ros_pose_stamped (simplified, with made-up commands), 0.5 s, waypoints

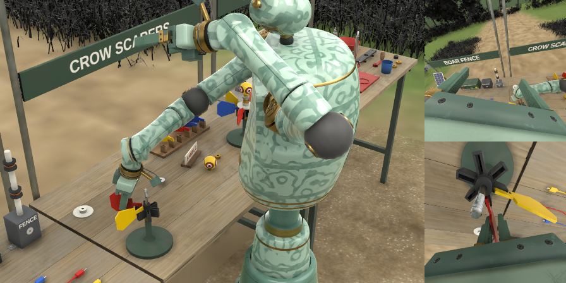R 498 64 145, 23 -4 -97, 14 99 -1, 13. L 348 257 736, 84 -45 -32, -55 -73 -42, 110. Base. Camera 197 1505 1221, 2 -86 -51, -100 -2 0
right_pose: {position: {x: 0.4985, y: 0.0639, z: 0.1451}, orientation: {x: 0.068, y: 0.991, z: -0.014, w: 0.117}}
right_gripper: {position: 0.0130}
left_pose: {position: {x: 0.3477, y: 0.2569, z: 0.7357}, orientation: {x: 0.723, y: -0.370, z: 0.584, w: 0.010}}
left_gripper: {position: 0.1100}
base: {forward: 0.0000, left: 0.0000, turn_left: 0.000}

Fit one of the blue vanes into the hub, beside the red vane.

right_pose: {position: {x: 0.4920, y: 0.1030, z: 0.1455}, orientation: {x: -0.211, y: 0.970, z: 0.025, w: 0.117}}
left_pose: {position: {x: 0.3478, y: 0.2569, z: 0.7356}, orientation: {x: 0.723, y: -0.370, z: 0.584, w: 0.010}}
base: {forward: 0.0001, left: 0.0000, turn_left: 0.000}
